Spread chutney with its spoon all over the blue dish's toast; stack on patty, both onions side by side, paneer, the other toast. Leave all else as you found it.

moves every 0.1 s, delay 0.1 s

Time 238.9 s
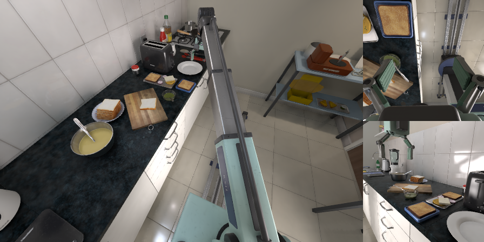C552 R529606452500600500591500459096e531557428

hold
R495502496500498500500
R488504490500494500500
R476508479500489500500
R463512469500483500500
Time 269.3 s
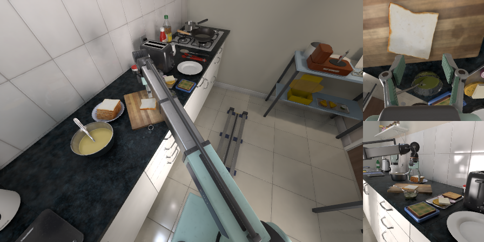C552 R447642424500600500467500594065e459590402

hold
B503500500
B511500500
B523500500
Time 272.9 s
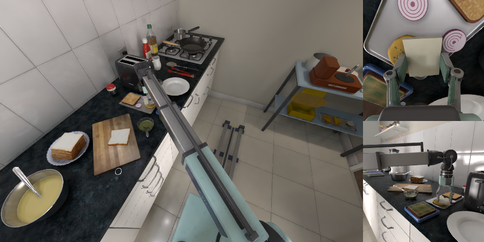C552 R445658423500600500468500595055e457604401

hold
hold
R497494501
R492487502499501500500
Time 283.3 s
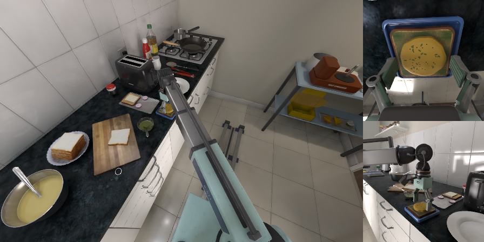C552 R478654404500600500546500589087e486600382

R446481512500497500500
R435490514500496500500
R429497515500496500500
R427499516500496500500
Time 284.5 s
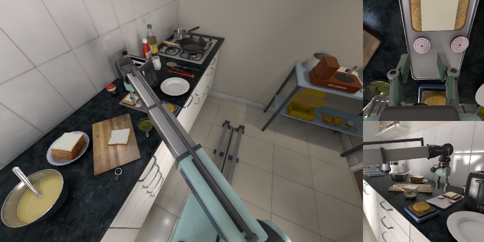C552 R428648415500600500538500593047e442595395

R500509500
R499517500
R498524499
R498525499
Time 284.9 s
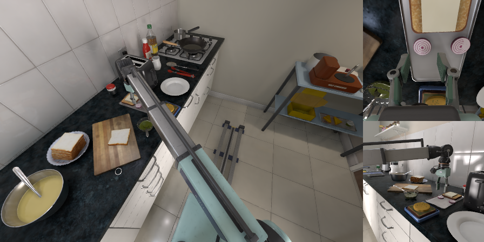C552 R428651415500600500538501593047e441599394

R499523499
R500519500
R500512502
R501507503
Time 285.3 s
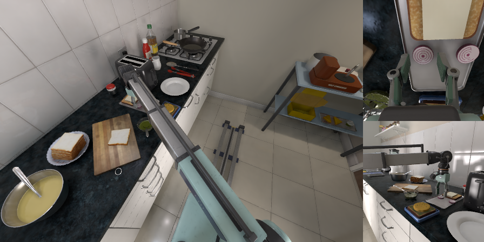C552 R427659415500600500538501593047e441605394

R501504502
R500503500
hold
R499501499500500500490
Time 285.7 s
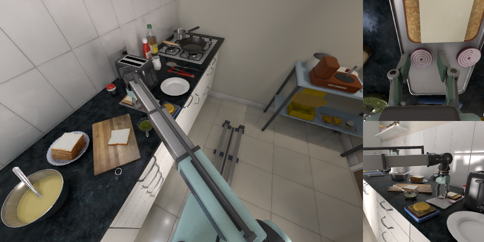C552 R427660415500600500538501593047e441606395

hold
hold
hold
hold
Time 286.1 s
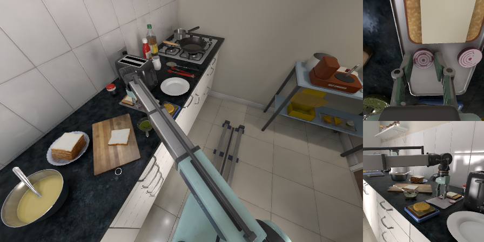C552 R427660415500600500538500593038e441606395

hold
hold
hold
R501494500
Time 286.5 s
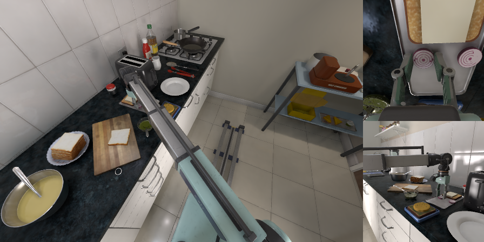C552 R427660415500600500538500593038e441606394

R503486499
R511476497
R521470495
R538469491
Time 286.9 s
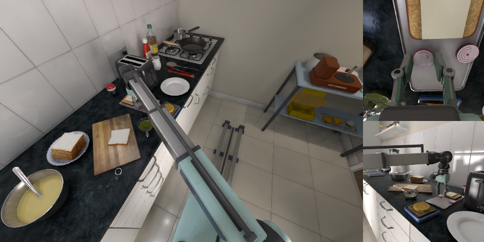C552 R429655414500600500537500593037e444600394

R552472487500502500500
R564482484500503500500
R570491483500504500500
R573498482500504499500
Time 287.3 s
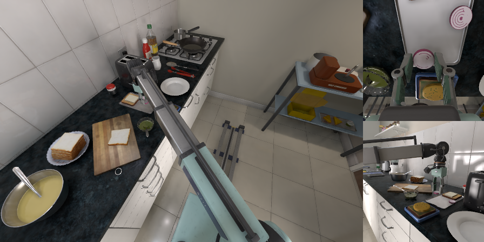C552 R447647410499600500539500592037e462594388

R572500483500504499500
R568500484500503499500
R562500485500503500500
R549500488
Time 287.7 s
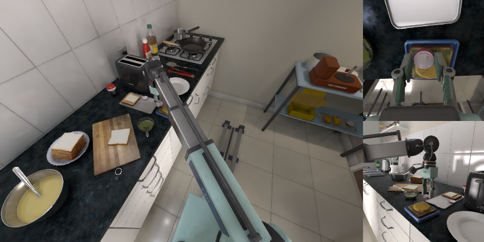C552 R471647405500600500543500590037e483594382

R536500491500502500500
R520500495
hold
hold
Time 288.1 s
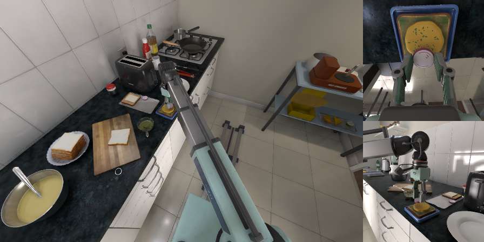C552 R482647402499600500545500589037e492594379

hold
hold
R500508500
R501515500
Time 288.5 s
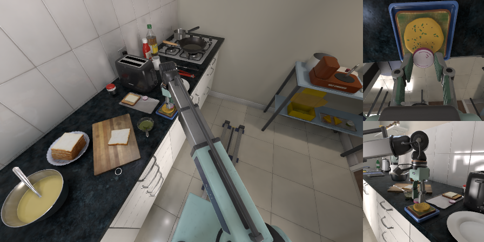C552 R483647402500600500545500589037e492595379

R501519500
R500517501
R500511501
hold
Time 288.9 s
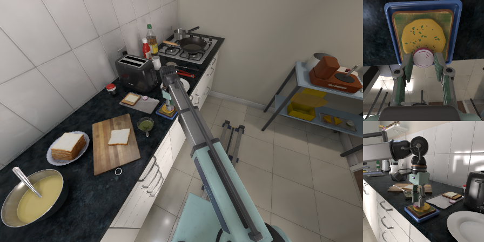C552 R483652402500600500545500589037e492600379

hold
hold
R500500500500500500509
hold
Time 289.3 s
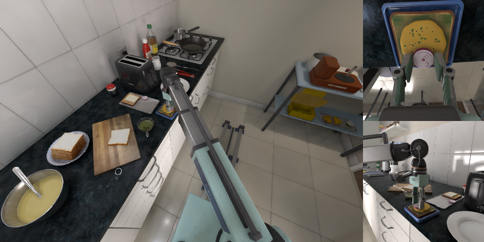C552 R483653402500600500545500589038e492600379

hold
hold
hold
hold
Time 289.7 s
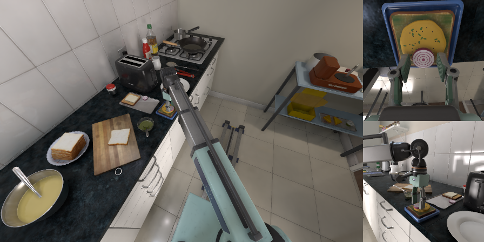C552 R483653402500600500545500589047e492600379

R499490500
R496480502500500500511
R480475511500499500500
R462478522500498500500
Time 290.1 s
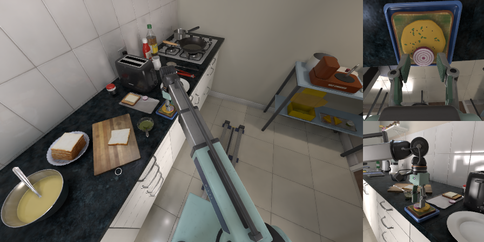C552 R482649402500600500545500589047e490596380

R445486533500497500500
R437493537500497500500
R434499539500497500500
R433503539500496500500
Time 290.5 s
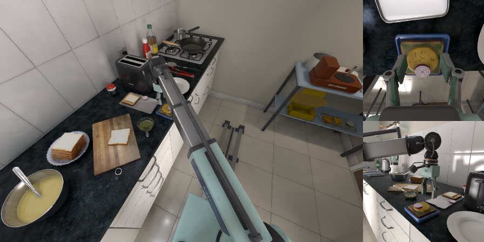C552 R464645413500600500542500591058e472592392

R434506539500496500500
R437509537500497500500
R448509530500498500500
R461508522500498501500
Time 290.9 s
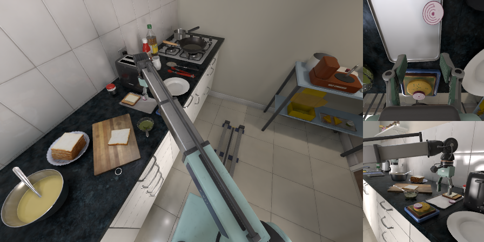C552 R442647426500600499539500592058e452594405

R478504513
R490502506
hold
hold
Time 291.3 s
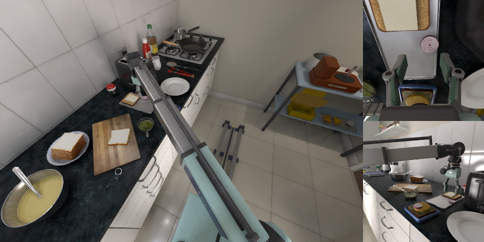C552 R435648430500600499537501593058e447595409

hold
R500508502500500500503
R500517503
R500526505
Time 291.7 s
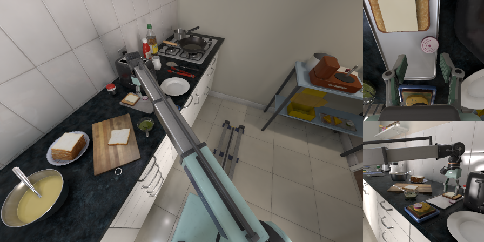C552 R435649430500600499537501593059e447597409

R500528505
R500524504
R500518502
R500515501
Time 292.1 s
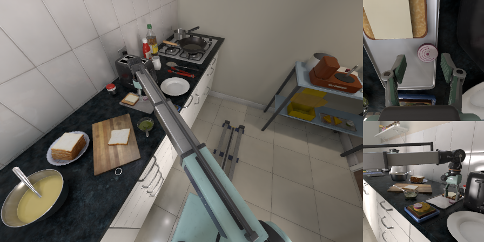C552 R435658432500600499537501593061e447604411

R500513500501500500492
R499508499
R498503497
hold
